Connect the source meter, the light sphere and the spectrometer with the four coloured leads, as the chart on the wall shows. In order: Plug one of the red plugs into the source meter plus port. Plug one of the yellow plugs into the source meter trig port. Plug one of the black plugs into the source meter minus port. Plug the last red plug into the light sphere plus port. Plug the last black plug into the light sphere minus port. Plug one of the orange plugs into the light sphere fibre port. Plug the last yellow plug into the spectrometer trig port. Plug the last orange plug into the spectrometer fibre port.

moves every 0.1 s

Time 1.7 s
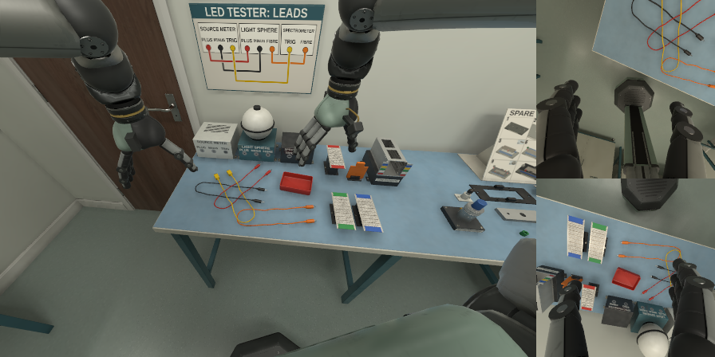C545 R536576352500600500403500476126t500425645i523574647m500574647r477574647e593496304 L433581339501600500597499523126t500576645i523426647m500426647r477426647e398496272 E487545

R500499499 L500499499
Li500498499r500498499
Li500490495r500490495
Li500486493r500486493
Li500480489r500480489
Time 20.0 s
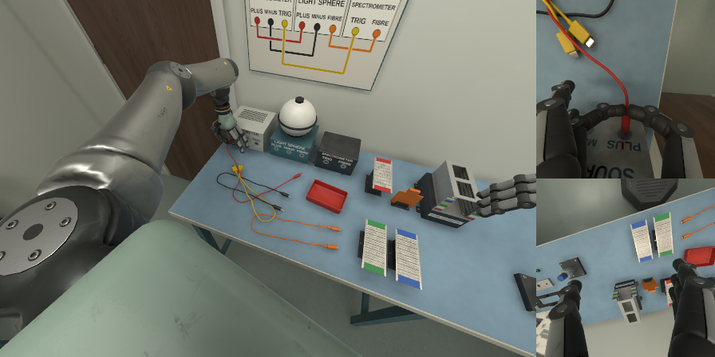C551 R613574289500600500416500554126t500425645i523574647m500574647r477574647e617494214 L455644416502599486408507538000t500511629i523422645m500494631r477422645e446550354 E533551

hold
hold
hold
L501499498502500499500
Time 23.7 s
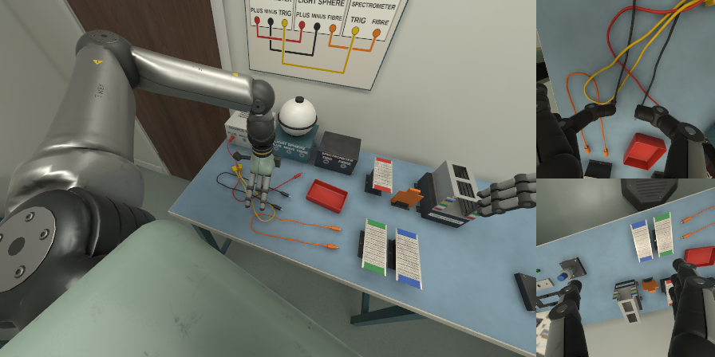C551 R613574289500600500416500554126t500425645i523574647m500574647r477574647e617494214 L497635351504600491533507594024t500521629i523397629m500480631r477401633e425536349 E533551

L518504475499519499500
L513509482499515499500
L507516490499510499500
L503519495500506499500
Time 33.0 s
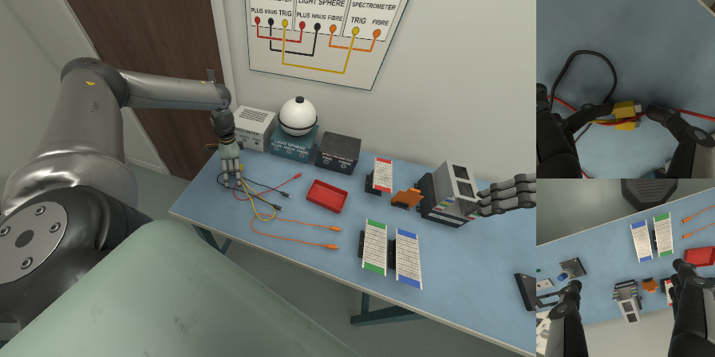C551 R613574289500600500416500554126t500425645i523574647m500574647r477574647e617494214 L463653388504600494490506599042t500536630i523397629m500476631r477401633e414546345 E533551

Lm500505500
Lm500505500
Lm500505499
Lm500505499
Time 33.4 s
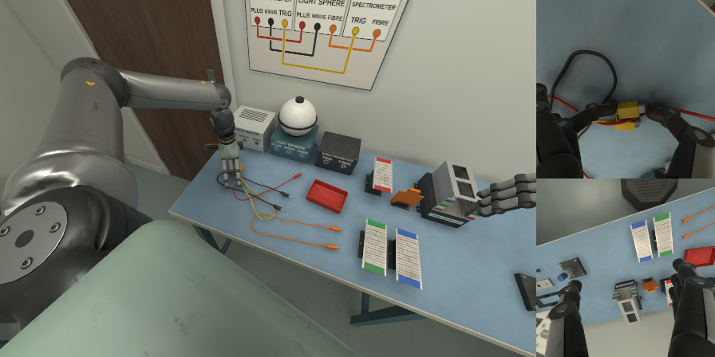C551 R613574289500600500416500554126t500425645i523574647m500574647r477574647e617494214 L463653388504600494490506599037t500536630i523397629m500481631r477401633e414546345 E533551

Lm500502500
L501499498t500496499i500501501m500503498r500497497
Lt500493498i500504504m500506497r500500499
L501499498i500506505r500504503
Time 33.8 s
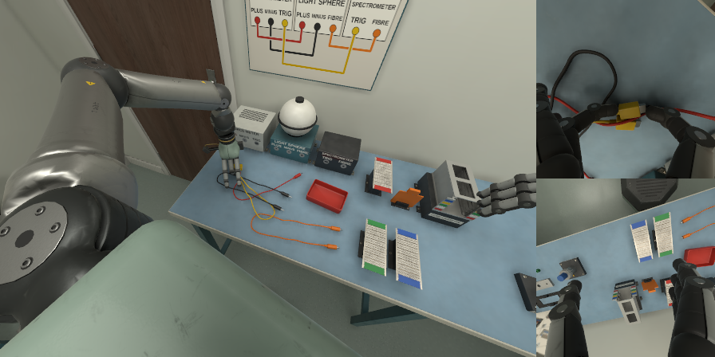C551 R613574289500600500416500554126t500425645i523574647m500574647r477574647e617494214 L463653388504600494491506599034t500535629i523398630m500483630r477402634e414545345 E533551

Lt500495499i500506505m500504499r500505504
Li500506505m500504499
Lt500495499i500506505m500505498r500501501
Li500507505r500501501
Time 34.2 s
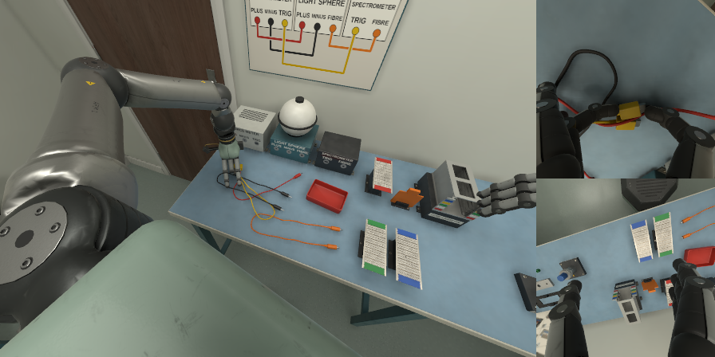C551 R613574289500600500416500554126t500425645i523574647m500574647r477574647e617494214 L463652388504600494491506599032t500534629i523405635m500484630r477409638e414545345 E533551

L500499498
L499497498i500504503r500502501
L497495498i500506504
L496493498
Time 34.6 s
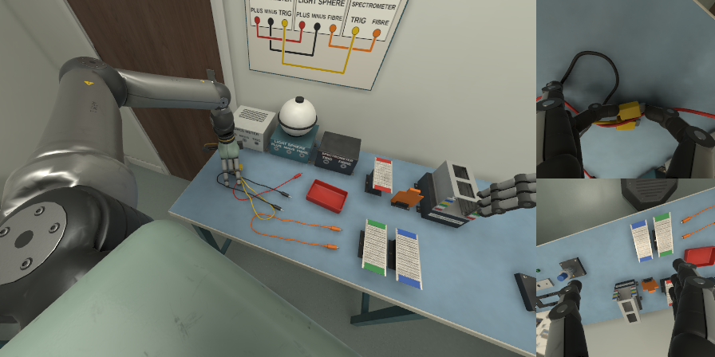C551 R613574289500600500416500554126t500425645i523574647m500574647r477574647e617494214 L462652388504600494491507599032t500534630i523410640m500484630r477413641e413545345 E533551

L493494497i500502501r500498499
L490495497
L489496497i500501500
L490497497
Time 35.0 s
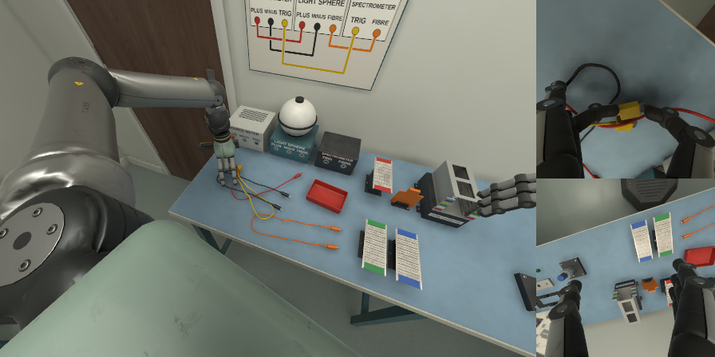C551 R613574289500600500416500554126t500425645i523574647m500574647r477574647e617494214 L459650387504600494491507599032t500534630i523414641m500484630r477412641e410545343 E533551

L492498497i500503502
L494498497i500504502
L496498497
hold
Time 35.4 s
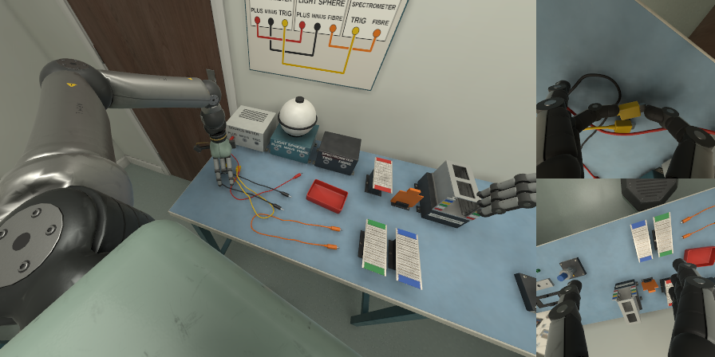C551 R613574289500600500416500554126t500425645i523574647m500574647r477574647e617494214 L456649386504600494491507599032t500534630i523417643m500484630r477412641e407545342 E533551

L499499499
Li500502501
hold
hold
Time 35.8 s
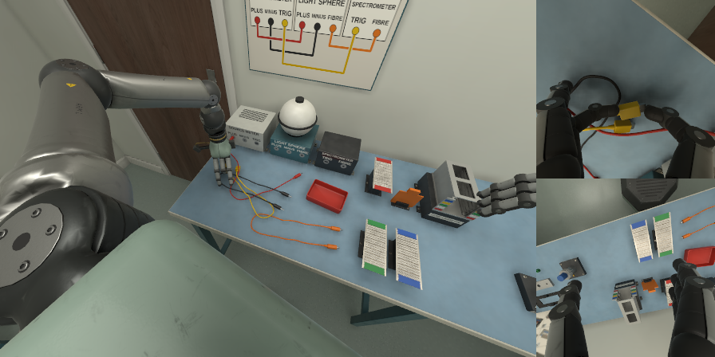C551 R613574289500600500416500554126t500425645i523574647m500574647r477574647e617494214 L456649386504600494491507599032t500534630i523420644m500484630r477412641e407545342 E533551

L498499499
L496499500499501501500
L493498502499502500500
L490498505499503500500
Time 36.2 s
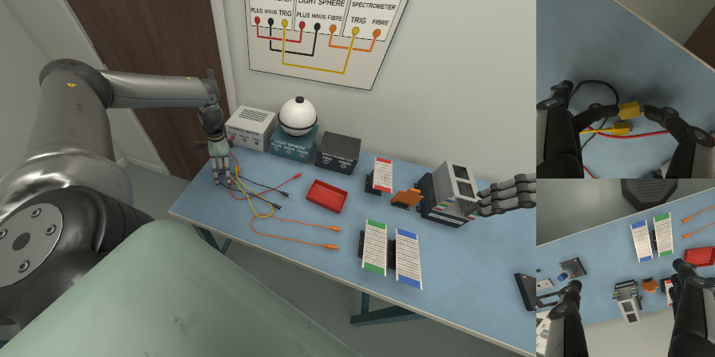C551 R613574289500600500416500554126t500425645i523574647m500574647r477574647e617494214 L454649387504600493492508599032t500534630i523420645m500484630r477412641e407545342 E533551

L487499507499504500500
L485500508499505500500
L485501508499505500500
L488502507499505500500
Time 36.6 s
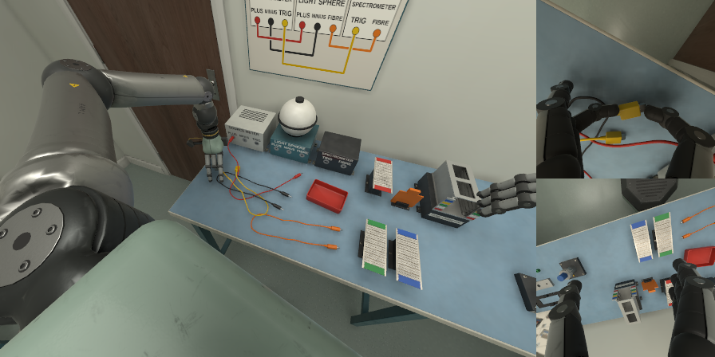C551 R613574289500600500416500554126t500425645i523574647m500574647r477574647e617494214 L448650391503599490499510600032t500534630i523420645m500484630r477412640e408545342 E533551

L491503506499503501500
L495503505499502500500t500497499i500500499m500502499r500499499
L497502503500501500500t500498499i500496498m500501500r500496497
L498501501i500493496r500495496
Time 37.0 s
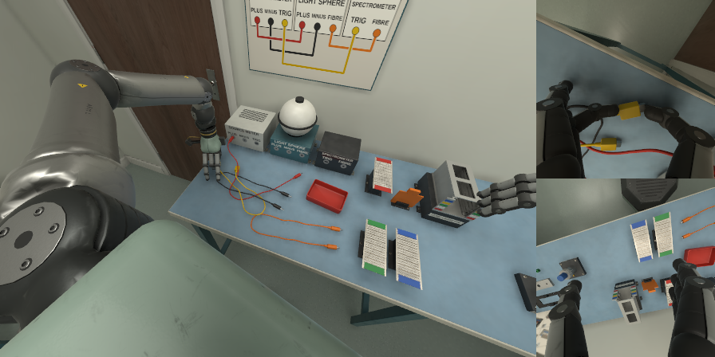C551 R613574289500600500416500554126t500425645i523574647m500574647r477574647e617494214 L445652393503599489503511599032t500534630i523419644m500484630r477412641e410546343 E533551

Li500492496r500493495
Li500493496m500502499r500493495
hold
hold
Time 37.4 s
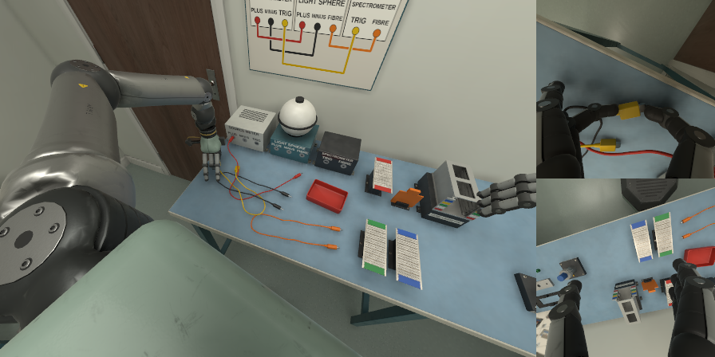C551 R613574289500600500416500554126t500425645i523574647m500574647r477574647e617494214 L444652394503599489503511599033t500534629i523411640m500483630r477408638e410546343 E533551

L500499500t500499500i500499500m500501500r500498499
L500499502t500500501i500502501m500500501r500502501
L500498502t500501501m500499500
L501497501
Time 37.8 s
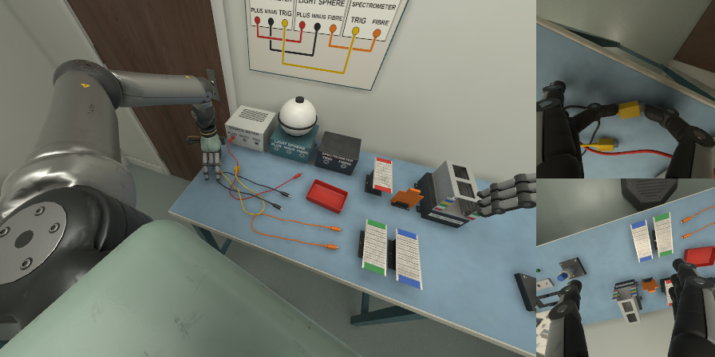C551 R613574289500600500416500554126t500425645i523574647m500574647r477574647e617494214 L444652395503599489503511599034t500534630i523413640m500483631r477409639e411546344 E533551

L501494500t500501501m500499499r500503502
L500490499t500501502m500498500
L500484499500498500500t500504506i500495497m500494500r500498499
L501481498500495500500i500490493m500491500r500491493
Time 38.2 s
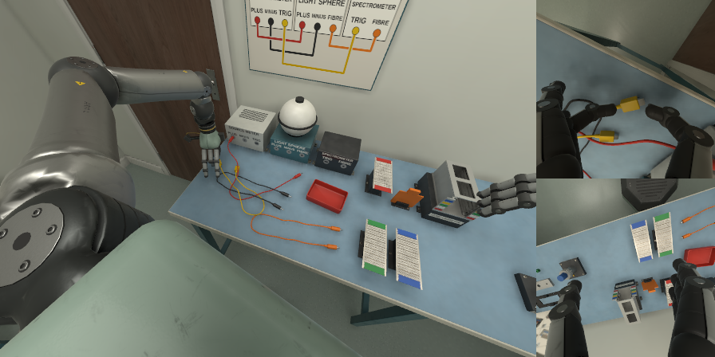C551 R613574289500600500416500554126t500425645i523574647m500574647r477574647e617494214 L445647395503599489500511599040t500537634i523411639m500479630r477410639e410545343 E533551

L503483498501490500500t500502503i500489492m500489500r500490492
L504487497501484500500t500500499i500490492r500491493
L507490496500478499500t500498497i500493495r500493494
L510492494500473499500t500498497
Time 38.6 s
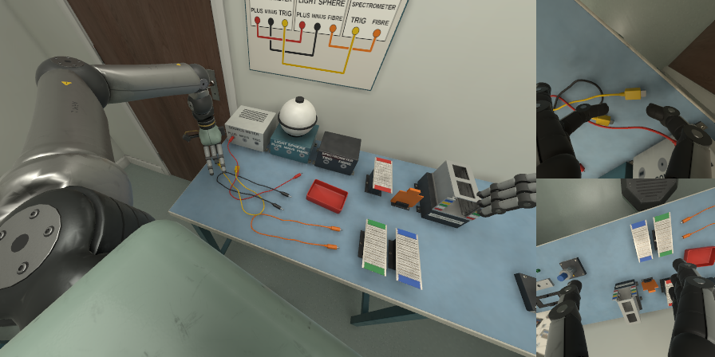C551 R613574289500600500416500554126t500425645i523574647m500574647r477574647e617494214 L447642394507599491473510596049t500537634i523399630m500470630r477399631e407544341 E533551

L513494492501470500500t500497496i500497498
L516496491501469500500t500497496r500496496
L518498490501469500500r500496496e497500498
L519499490501469500500t500497498r500496496
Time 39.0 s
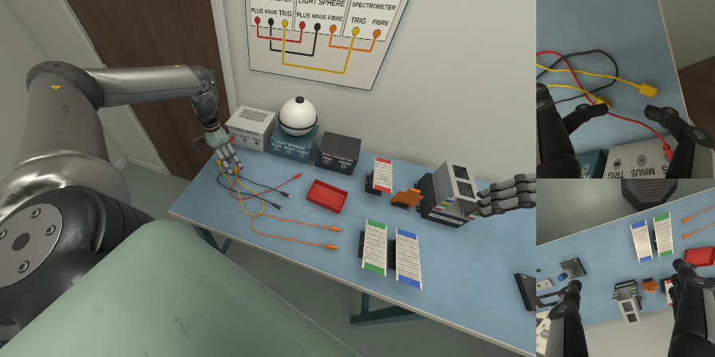C551 R613574289500600500416500554126t500425645i523574647m500574647r477574647e617494214 L454641391509599496433509574046t500534630i523397629m500470630r477401633e404545339 E533551

L519499491502469500500
L518500490501469500500
L519500490501469500500
L519500491501470500500
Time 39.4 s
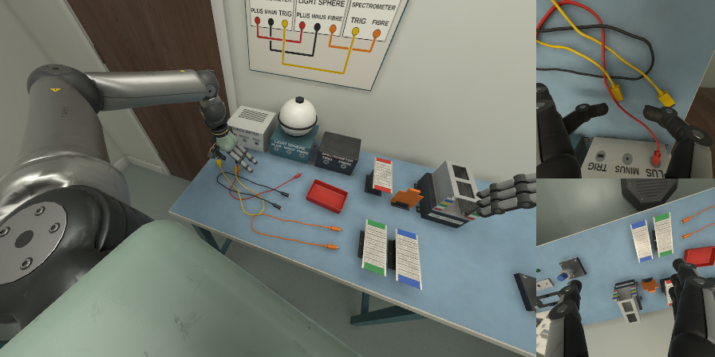C551 R613574289500600500416500554126t500425645i523574647m500574647r477574647e617494214 L463642387509600503407508535045t500532629i523397629m500470630r477402633e403546339 E533551

L516501492501473501500r500496496
L513501493501477501500
L511501494501481500500e506498504
L509501495501485500500
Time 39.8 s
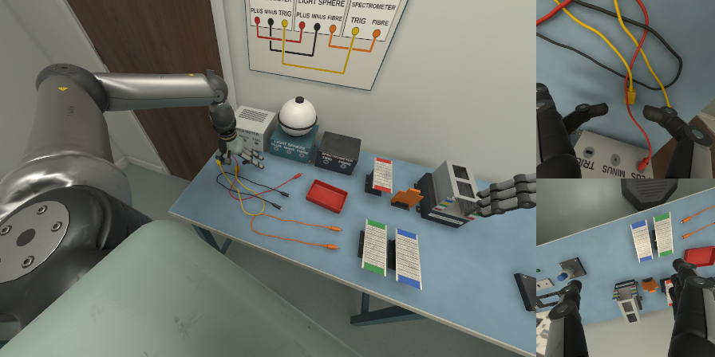C551 R613574289500600500416500554126t500425645i523574647m500574647r477574647e617494214 L468642385507600507400507503045t500532629i523397629m500470630r477402633e405546341 E533551

L507501496500490500500r500496496
L505501496500495500500
L503500498500498500500
L501499498500499500500
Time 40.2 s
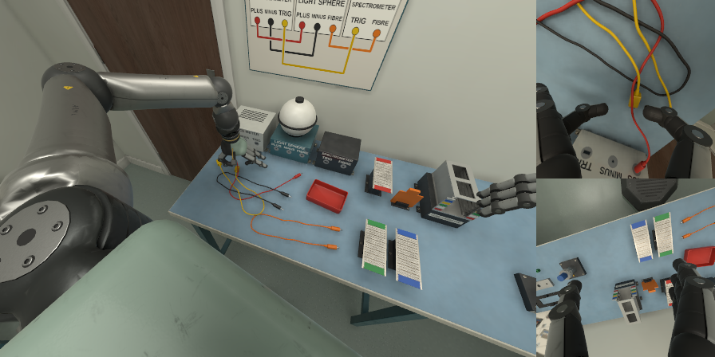C551 R613574289500600500416500554126t500425645i523574647m500574647r477574647e617494214 L470643384506600507400507496045t500532629i523397629m500470630r477403634e407546342 E533551

Lr500496496
L499499499
Lt500497500m500502500r500495495
L499500498499501500500t500493500m500505500
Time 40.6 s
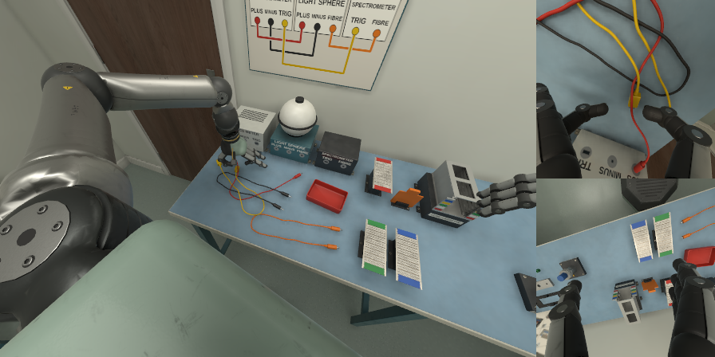C551 R613574289500600500416500554126t500425645i523574647m500574647r477574647e617494214 L470643384506600507400507496043t500531629i523397629m500470630r477403634e407546342 E533551

L498502497498502500500m500508500
L496504495496504500500m500505500
L494507494494505499500t500497500m500505500
L494510494494505499500t500498500m500504500
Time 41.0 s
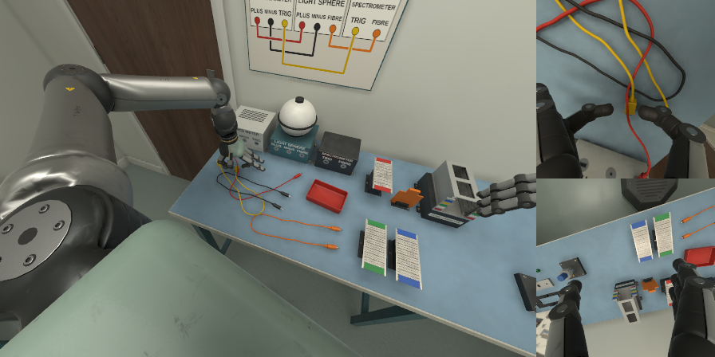C551 R613574289500600500416500554126t500425645i523574647m500574647r477574647e617494214 L468645383507600501400507500031t500526629i523397629m500477630r477402633e407547342 E533551

L495512495496504500500t500498500
L497511497498503500500t500497499
L499509498t500499499m500503499
L500508499t500494497i500502502m500511495r500498498
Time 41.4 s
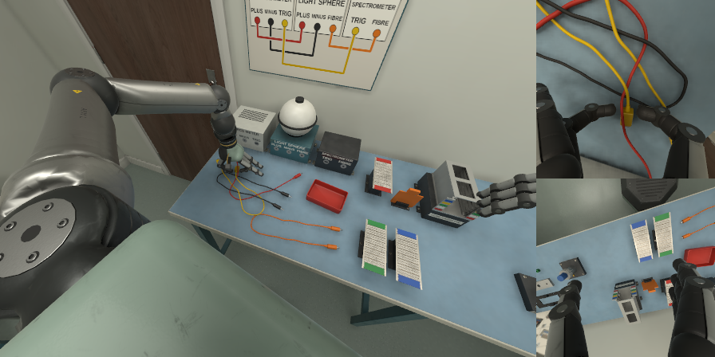C551 R613574289500600500416500554126t500425645i523574647m500574647r477574647e617494214 L467651382507600496400508505026t500524629i523397629m500480630r477402633e408549342 E533551

L500506499t500498500i500500499m500500501r500495496
L500504499t500497499i500501500m500504499r500496496
Lt500501501i500498498m500495502r500496496
L500500499m500496501r500496496
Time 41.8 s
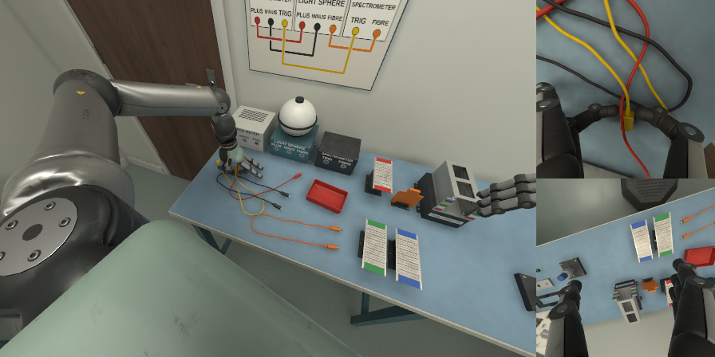C551 R613574289500600500416500554126t500425645i523574647m500574647r477574647e617494214 L467653382507600496400507504020t500521628i523401632m500483629r477402633e409550343 E533551

Lt500501501i500496496r500496496
Li500496496r500496496
hold
hold
L500499498t500496500i500497497m500503500r500495496
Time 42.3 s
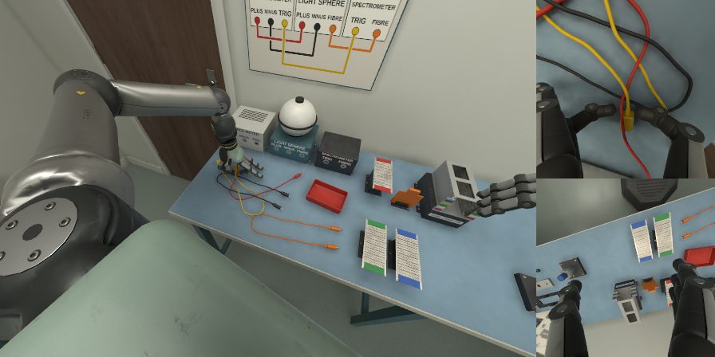C551 R613574289500600500416500554126t500425645i523574647m500574647r477574647e617494214 L467653382507600496400507504024t500522629i523400632m500480630r477402634e409550343 E533551

L499499498t500494500m500505500
hold
L499499499i500497497m500505500
Lt500497500m500505500
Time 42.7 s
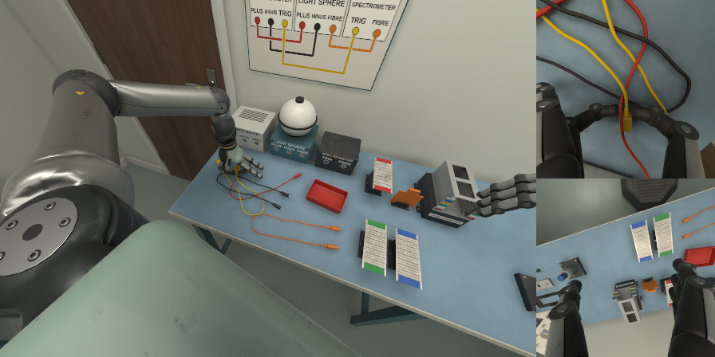C551 R613574289500600500416500554126t500425645i523574647m500574647r477574647e617494214 L466653382507600496400508504013t500516629i523401632m500485630r477399630e409550342 E533551

Lt500497500m500505500
Lt500497500m500505500
Lt500499500m500505500
Lt500501499m500505500
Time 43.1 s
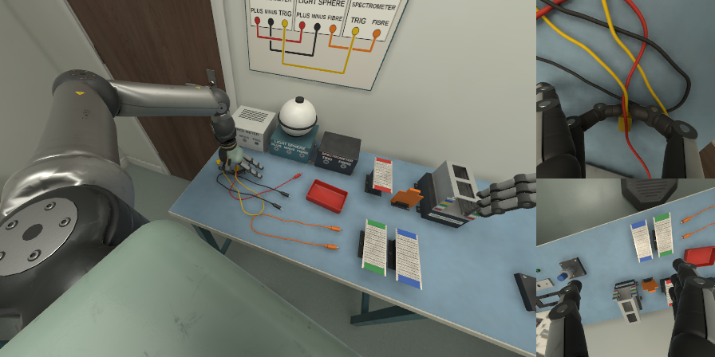C551 R613574289500600500416500554126t500425645i523574647m500574647r477574647e617494214 L466653382507600496400507504007t500515630i523401632m500490631r477398630e408550342 E533551

Lm500505500
Lm500505500
Lt500501500m500505500
Lm500506499
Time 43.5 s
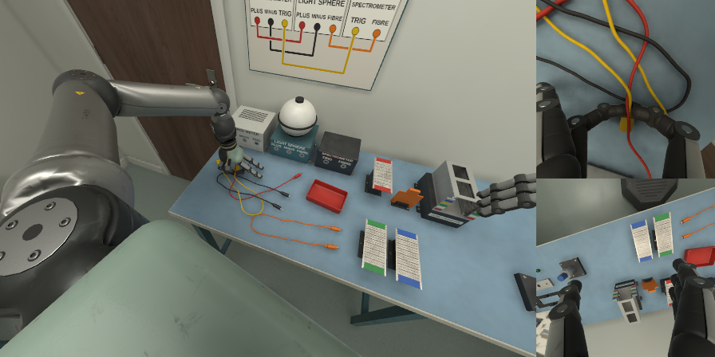C551 R613574289500600500416500554126t500425645i523574647m500574647r477574647e617494214 L466653382507600496400508504004t500516629i523401632m500494631r477398630e408550342 E533551

Lt500497499m500503498
Lt500495498i500499499m500505496r500502501
Lt500495499i500501501m500504497r500504503
Lt500495499i500503502m500505497r500505504
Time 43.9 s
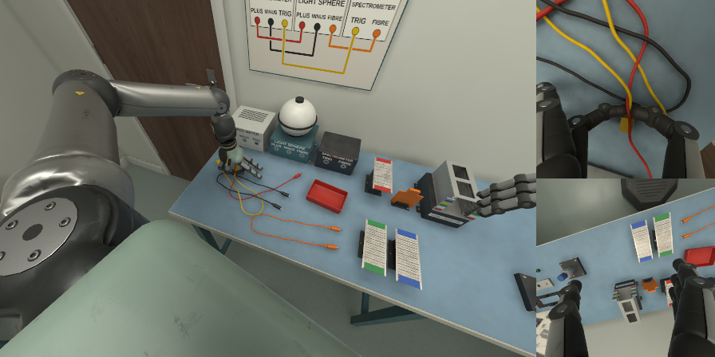C551 R613574289500600500416500554126t500425645i523574647m500574647r477574647e617494214 L466653382507600496400507504002t500515629i523402634m500495631r477402633e408550342 E533551

Lt500495498i500504503m500506496r500504503
Li500504503r500502502
L500498498i500507505r500501501
Lr500501500
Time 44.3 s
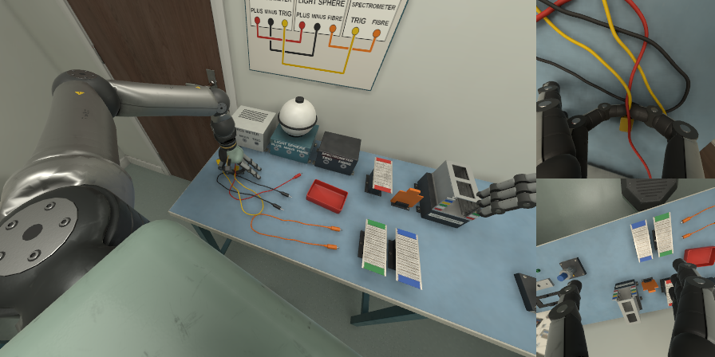C551 R613574289500600500416500554126t500425645i523574647m500574647r477574647e617494214 L466653381507600496400508504002t500514629i523408638m500495631r477408638e408550342 E533551

L500499499
Li500503502r500501501
Li500503501r500505503
hold
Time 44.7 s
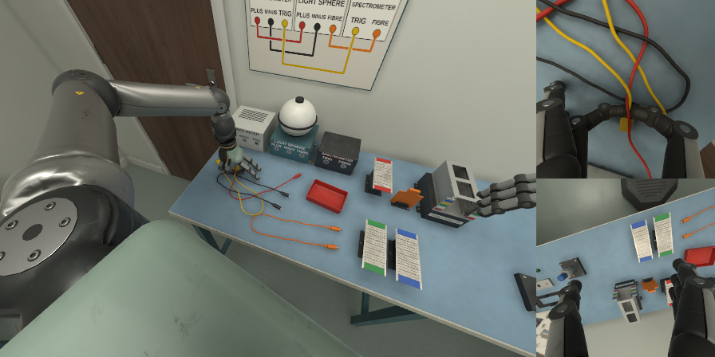C551 R613574289500600500416500554126t500425645i523574647m500574647r477574647e617494214 L466653382507600496400508504002t500514629i523413641m500495631r477412640e408550342 E533551

L500498499i500502501r500503502
L500494499i500505502r500503501
L501489500
L503480502500502500500
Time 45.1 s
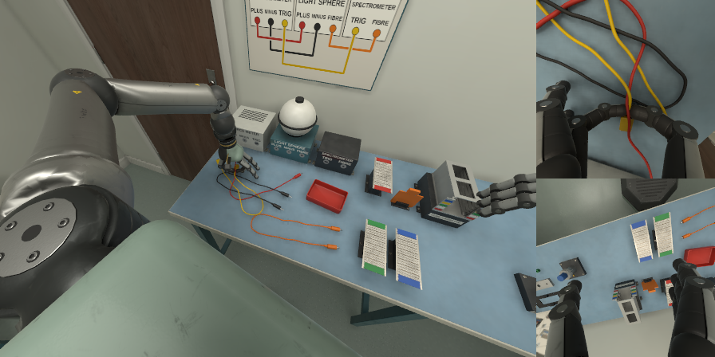C551 R613574289500600500416500554126t500425645i523574647m500574647r477574647e617494214 L466650382507600496400507505002t500514629i523418643m500495631r477416642e408549342 E533551

L505472505501504500500i500502501r500504502
L509468508502508499500
L513470511502512498500e509487505
L517481513502513498500e516489508
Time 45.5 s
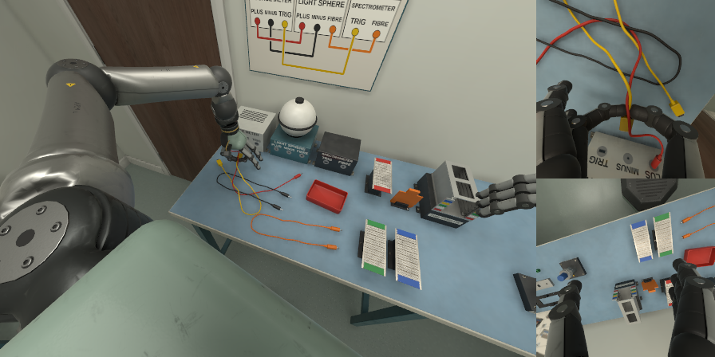C551 R613574289500600500416500554126t500425645i523574647m500574647r477574647e617495214 L471638387509600498402510519002t500514629i523419644m500495631r477419644e409546343 E533551

L520492513503513498500
L519503516502512497500
L515510519502511497500
L511512520502507498500
